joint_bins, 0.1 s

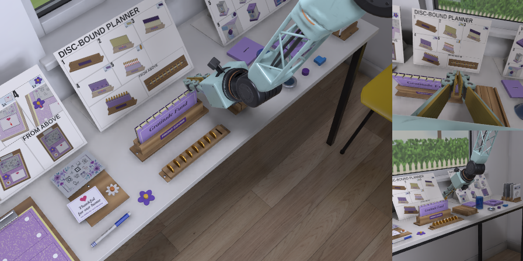R joints -8 60 97 15 -32 -7, 1107 101 159, 81 -3 -59, -3 -100 0, 4. Torso joints 242. Camera 374 698 1186, 46 -37 -80, -69 -72 -6

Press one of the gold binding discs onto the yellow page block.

128 129 128 127 126 130 0 128
